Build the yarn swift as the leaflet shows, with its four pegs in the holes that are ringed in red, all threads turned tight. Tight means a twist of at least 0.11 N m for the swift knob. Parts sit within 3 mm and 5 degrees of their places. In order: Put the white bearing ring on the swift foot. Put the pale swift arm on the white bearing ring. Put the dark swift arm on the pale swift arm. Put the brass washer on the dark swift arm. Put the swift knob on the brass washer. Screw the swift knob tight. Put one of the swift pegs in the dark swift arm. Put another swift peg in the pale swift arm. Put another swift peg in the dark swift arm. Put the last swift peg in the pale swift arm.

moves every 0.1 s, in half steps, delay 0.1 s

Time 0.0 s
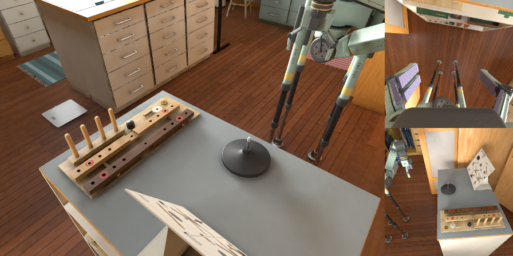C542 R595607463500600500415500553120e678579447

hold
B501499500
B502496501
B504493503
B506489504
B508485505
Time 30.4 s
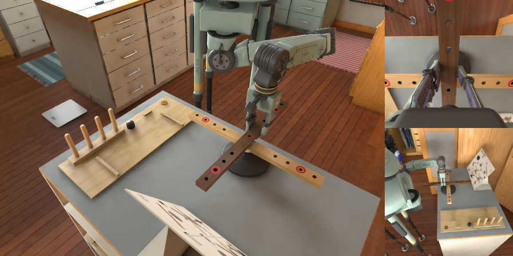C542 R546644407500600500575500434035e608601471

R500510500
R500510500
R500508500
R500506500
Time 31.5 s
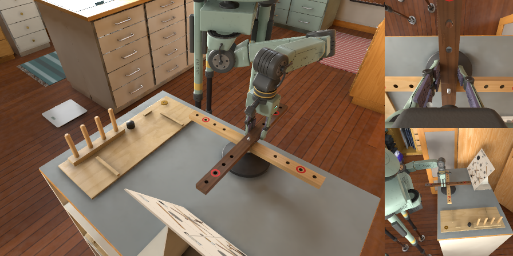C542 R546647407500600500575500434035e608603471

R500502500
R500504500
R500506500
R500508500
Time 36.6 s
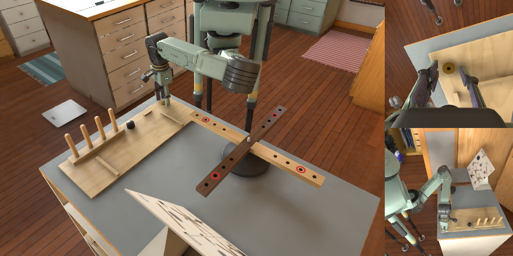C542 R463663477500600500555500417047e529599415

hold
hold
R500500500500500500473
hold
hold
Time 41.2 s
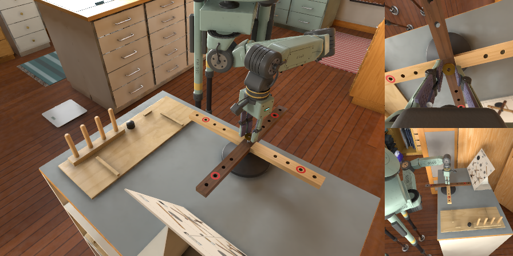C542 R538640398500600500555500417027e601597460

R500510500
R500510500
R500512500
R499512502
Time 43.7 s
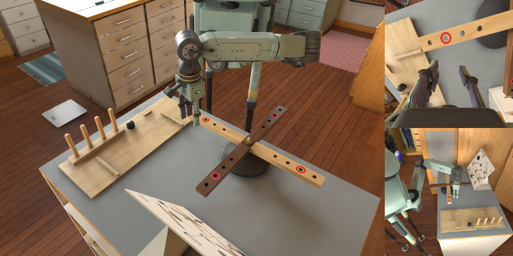C542 R490638418501600500555499417046e577590436

R387520545e399512439
R390522545e396498454
R388524543e388516454
R388526543e386524460
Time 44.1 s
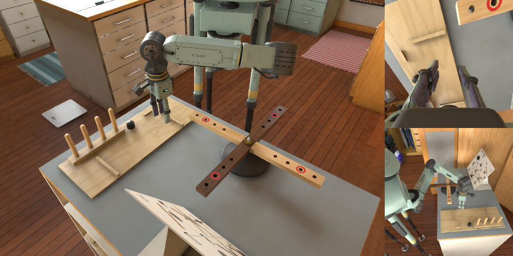C542 R465643428501600500555499417046e554591423

R391530543e387514474
R399532541
R413534533
R443532519
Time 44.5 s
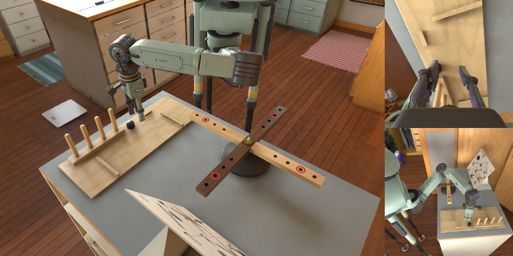C542 R444648436501600500555500417046e529594417

R474526507
R492514502
hold
hold
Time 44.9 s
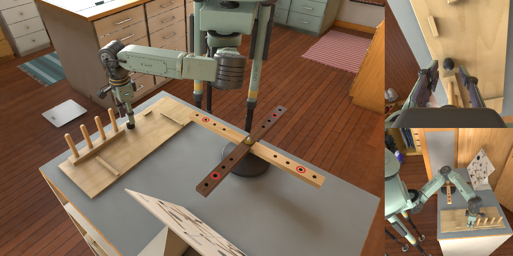C542 R434654440501600500556500417046e520596416

hold
hold
R500514500500492500500
R501530498500486500500
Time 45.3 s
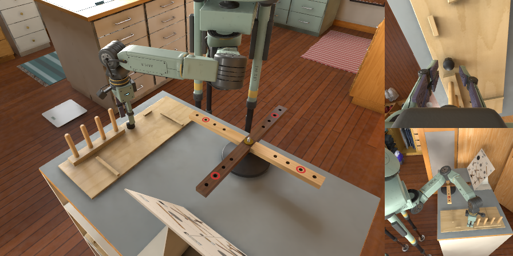C542 R434654440500600500555500417046e521596416

R501538498500490500500
R500536500
R499522502
R500508500
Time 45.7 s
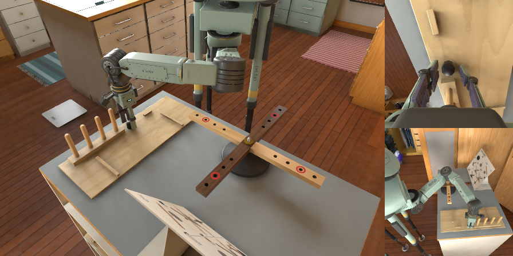C542 R434661440500600500561500421046e520598415

hold
R500498500500500500476
R500500500
hold
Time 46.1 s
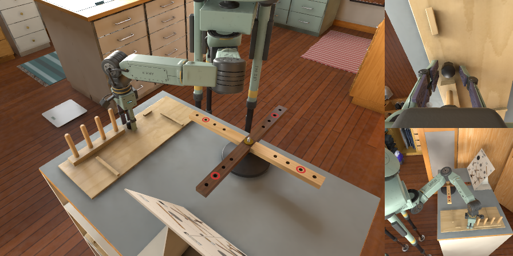C542 R434662440500600500561500421045e520598415

hold
hold
hold
hold
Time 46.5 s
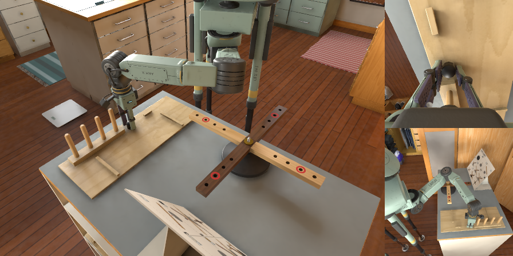C542 R434662440500600500561500421030e520598415

hold
R500500500500500500490
hold
hold
hold
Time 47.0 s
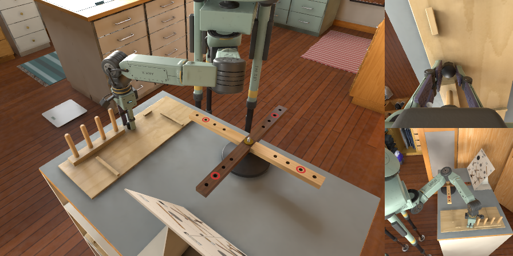C542 R434662440500600500561500421029e520598415

hold
R507486497500494500500
R519474493500486500500
R540468485500472500500e548492502
R562468475500456500500e568512497
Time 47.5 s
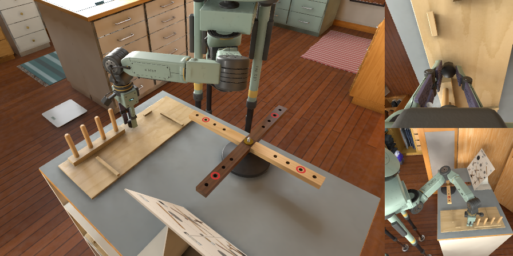C542 R437659439500600500567500426029e523597416

R577468468500444500500e583506502
R585472466501438498500
R587474467501438498500
R586476464500438500500
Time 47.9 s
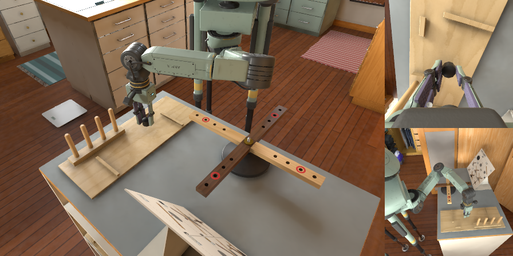C542 R454652432500600500592500460029e540596417

R586476464501436498500e589484534
R587478467501438498500e583514526
R585478466501438498500e579518528
R586480464501438498500
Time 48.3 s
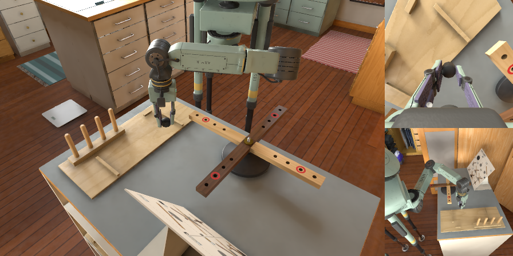C542 R473647424499600500600501507029e561595424

R585480466501438498500
R588480465501436498500
R588480465500436500500
R588480465498438499500
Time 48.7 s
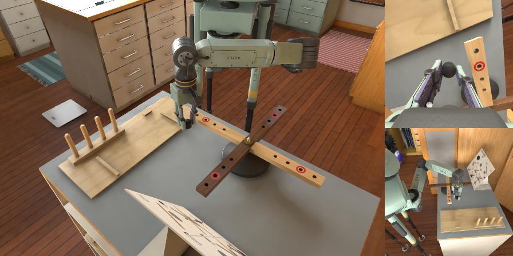C542 R492643417499600500585500553029e578593434

R585482466499440497500e551490555
R585484466501438498500
R585484466501438498500
R587484467501438498500
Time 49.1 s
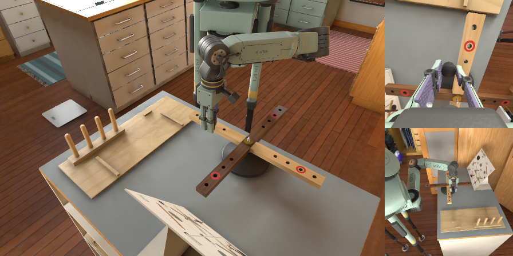C542 R511639409500600500552500586029e590591448

R588486465500438500500
R585488466498438499500e525494546
R578494469498442499500e524516526
R566500473501452498500e521522515
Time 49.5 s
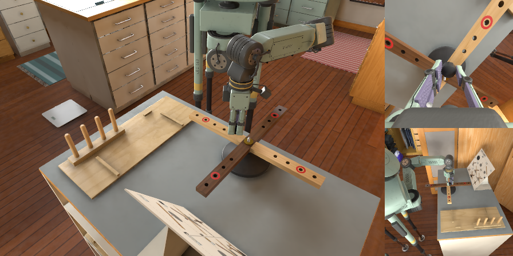C542 R530636402500600500507500600029e597588459

R546508479501468498500e513514510
R525514490498482499500e507508507
R509510496498492499500
hold
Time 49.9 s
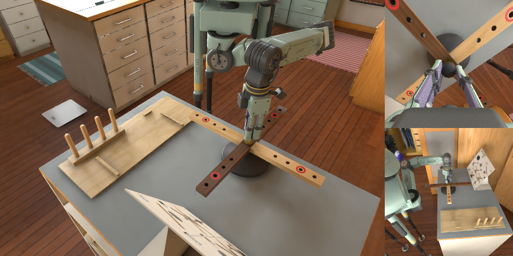C542 R538638398500600500485500599029e600592462

hold
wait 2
R500502500
R500506500
R500510500
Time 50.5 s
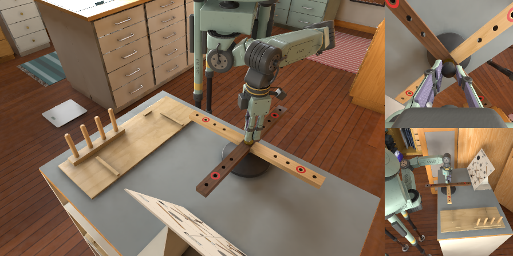C542 R538638398500600500485500599029e600592462

R500510500
R500510500
R500512500
R500510500
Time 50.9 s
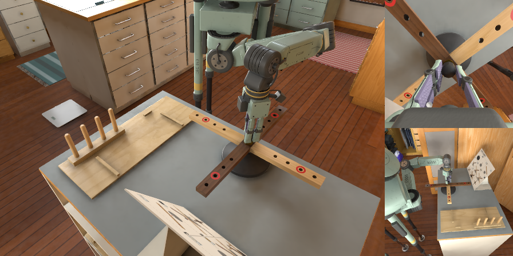C542 R538640398500600500485500599029e601593462

R500506500
R500504500
R500504500
hold
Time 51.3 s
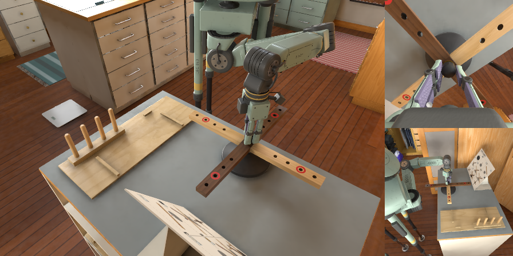C542 R538642398500600500485500599029e601594462

hold
R500502500500538500506
R500502500500576500500
R500502500500596500500
R500502500500608500500e504524490
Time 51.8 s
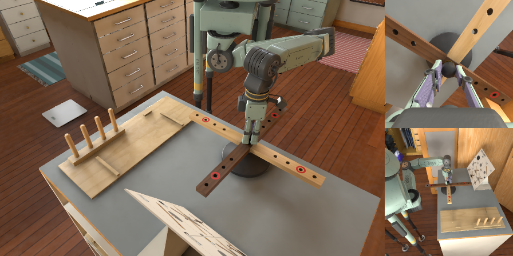C542 R538642398500600500512500599030e601597461

R500502500500612500500e503516495
R500502500500610500500e502504501
R500502500500610500500e502502501
R500502500500614500500e501498503
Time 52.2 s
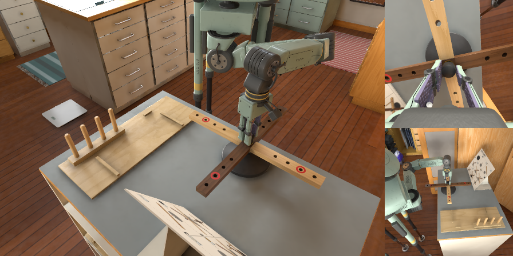C542 R538642398500600500587500549030e602600459

R500502500500610500500e502502501
R500502500500612500500e502502501
R500502500500612500500e500500500
R500502500500612500500e501498503
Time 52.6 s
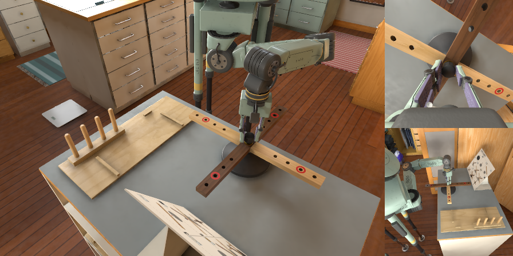C542 R538642398500600500595500468030e602600459

R500502500500612500500e500502500
R500502500500612500500e500500500
R500502500500614500500e501504498
R500502500500612500500e500498500
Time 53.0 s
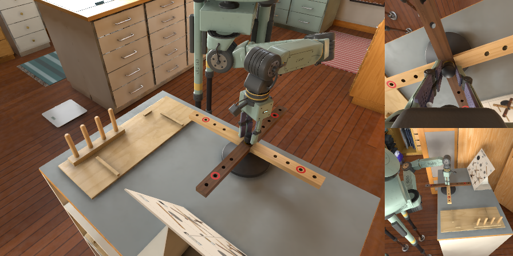C542 R538642398500600500539500408030e602600459

R500502500500612500500e498500499
R500502500500612500500e499496502
R500502500500610500500e498498499
R500502500498612499500e500498500
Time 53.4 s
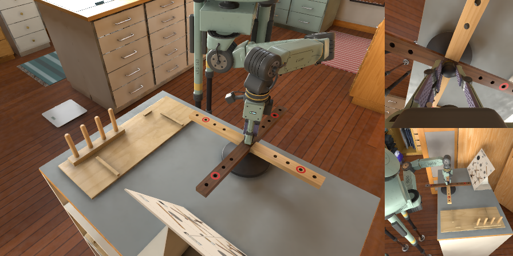C542 R538642398500600500457500410030e602600459

R500502500498614499500e499504497
R500502500500614500500e500510496
R500502500500612500500e499504497
R500502500500608500500e499502497
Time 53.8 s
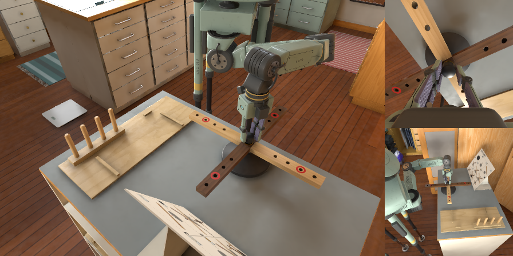C542 R538642398500600500404500474030e602601459

R500502500500602500500e499494502
R500502500500586500510
R500502500498516499508
R500502500500444500500e497474512
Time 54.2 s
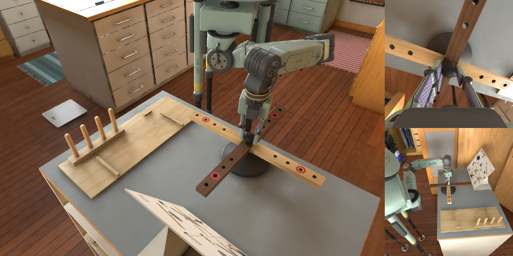C542 R538642398500600500407500537032e602601459

R500500500500404500500
R498498499500386500500
R500500500500382500500e495476508
R501500498500380500500e497484508
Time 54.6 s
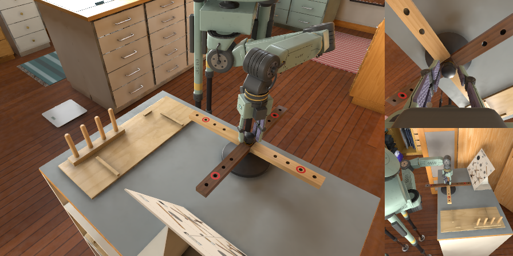C542 R538642398500600500403500477040e601594462

R501500498499384502500e500496504
R500500500499382502500e500496504
R500500500500382500500e501504498
R500500500500380500500e500500500
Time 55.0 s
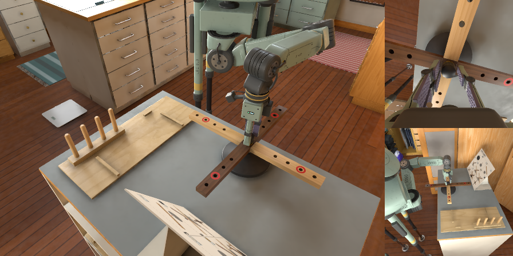C542 R538642398500600500457500410038e600592463

R500500500500380500500e502500501
R502500501500382500500e502502501
R500500500499382502500e501498503
R500500500500384500500e502504501
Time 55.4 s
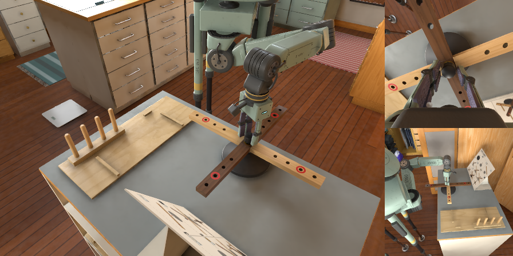C542 R538642398500600500553500415038e601592463

R500500500500380500500e499498502
R500500500500382500500e500500500
R500500500500384500500e503502499
R499500502499382502500e502500501
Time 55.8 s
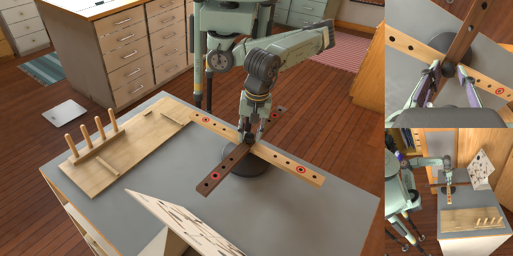C542 R538642398500600500599500489038e600592463

R500500500500384500500e502502501
R500500500500382500500e499496502
R500500500500386500500e501504498
R499500502500384500500e500500500
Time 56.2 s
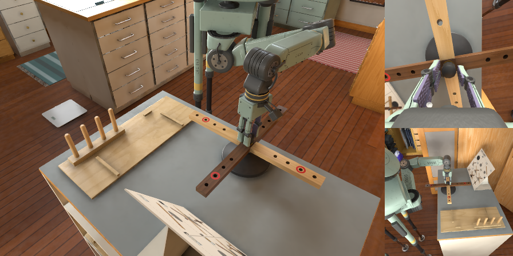C542 R538642398500600500571500570038e600592463

R500500500500390500500e500500500
R500500500500402500488
R498500499499442502500
hold
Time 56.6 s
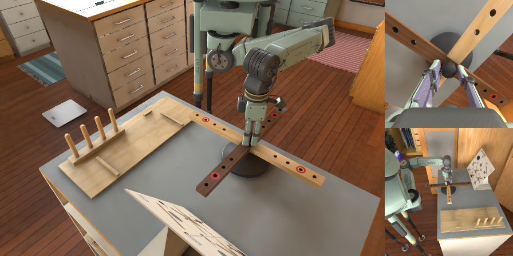C542 R538642398501600500504500600034e600591463

R500500500502498501500
hold
R500500500500500500495
hold
R500500500500506500500
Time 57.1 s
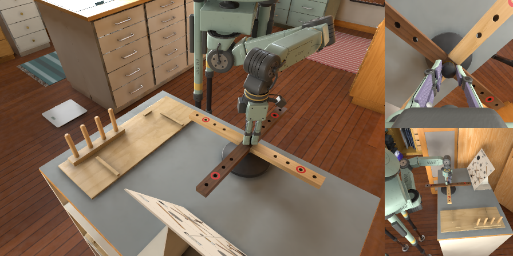C542 R538642398500600500500500600030e600590464

R500500500500540500500e506524490
R500500500500576500500
R500500500500600500500
R500500500500612500500
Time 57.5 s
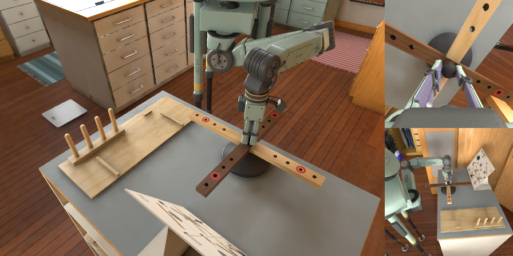C542 R538642398500600500529500596030e601594462

R500500500500616500500e506532487
R500500500500618500500e503516495
R500500500500618500500e502504501
R501500498500618500500e502502501
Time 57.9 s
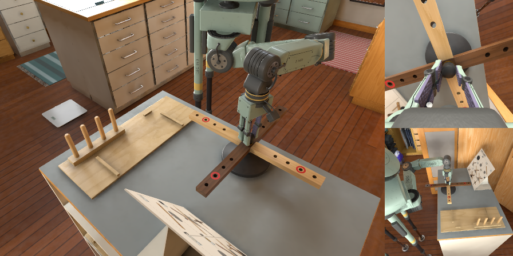C542 R538642398500600500592500540030e602600459

R501500498500616500500e502502501
R500500500500618500500e500500500
R498500499500616500500e500500500
R498500499500618500500e502500501
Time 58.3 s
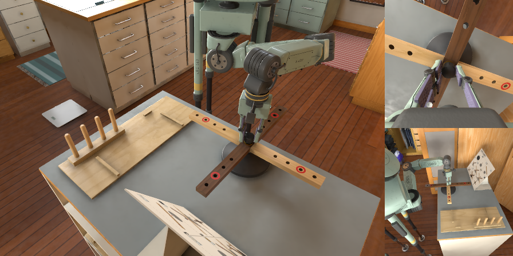C542 R538642398500600500589500454030e602601459

R498500499500618500500e501494503
R500500500500618500500e500500500
R500500500500616500500e500500500
R498500499500616500500e499504497
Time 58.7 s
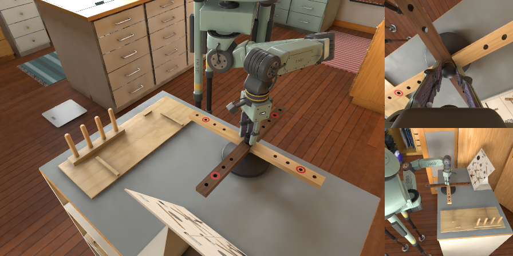C542 R538642398500600500520500402030e602600459

R498500499500616500500e500498500
R498500499500618500500e501504498
R500500500500618500500e500500500
R500500500500618500500e501506498
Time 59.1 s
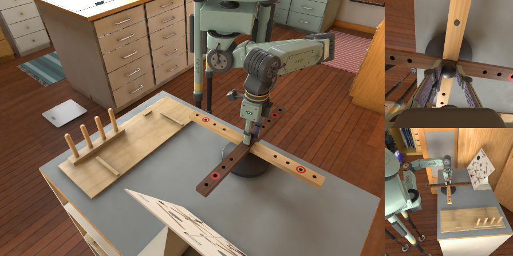C542 R538643398500600500438500422030e602601459

R500500500500618500500e499496502
R500500500500614500500e500500500
R500500500500610500500
R500500500500590500510e501514494
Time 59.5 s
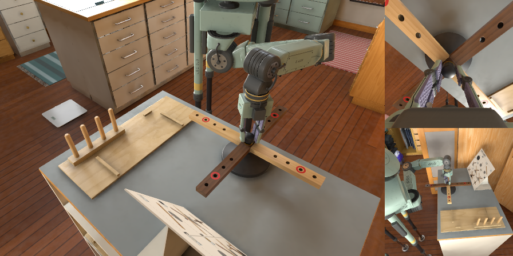C542 R538643398500600500400500499030e602601459

R500500500500518500508
R500500500500444500500
R500500500500402500500e492456516
R500500500500386500500
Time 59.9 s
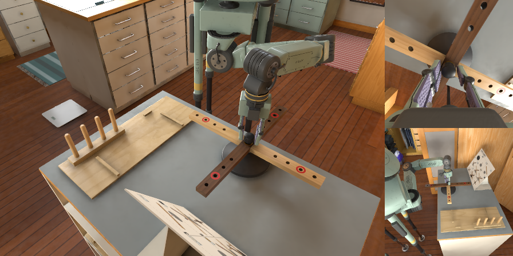C542 R538643398500600500403500525036e602601459

R500498500500384500500
R500500500500384500500e497484508
R500500500500384500500e502502501
R500500500499382502500e502502501
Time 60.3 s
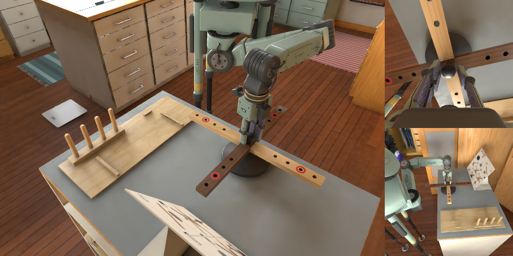C542 R538642398500600500417501444038e600592462

R503500499500384500500e500494504
R502500501500386500500e500494504
R500500500500386500500e502504501
R500500500500384500500e499498502
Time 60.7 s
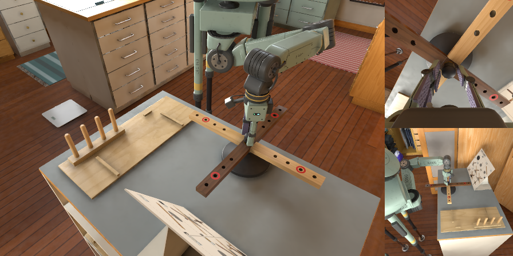C542 R538643398500600500502500400038e600592463

R500500500500384500500e501504498
R500500500500382500500e502500501
R500500500499382502500e502502501
R500500500500384500500e503504499
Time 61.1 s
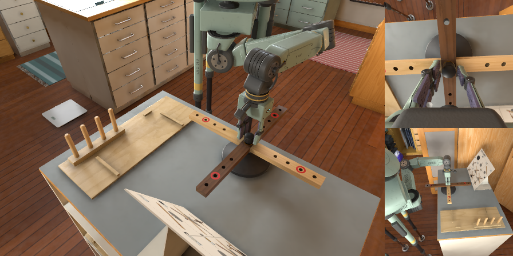C542 R538643398500600500579500439038e601592463

R500500500500382500500e499496502
R500500500500382500500e500502500
R499500502500384500500e500500500
R500500500500382500500e501502498
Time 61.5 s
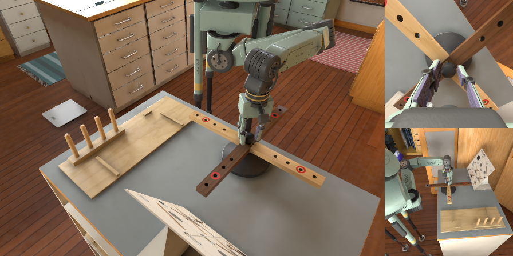C542 R538643398500600500598500521038e601592463

R500500500500382500500e501502498
R500500500500384500500e500500500
R500500500500390500500e499502497
R500500500500404500488e501504498
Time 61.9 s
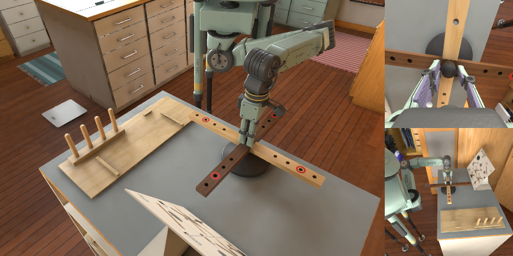C542 R538643398500600500545500589038e601592463

R500500500500440500500
hold
hold
hold
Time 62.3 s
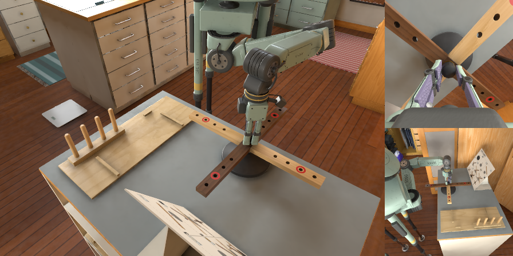C542 R538643398501600500500500600030e601592463

hold
hold
R500500500500540500500
R500500500500580500500
R500500500500602500500
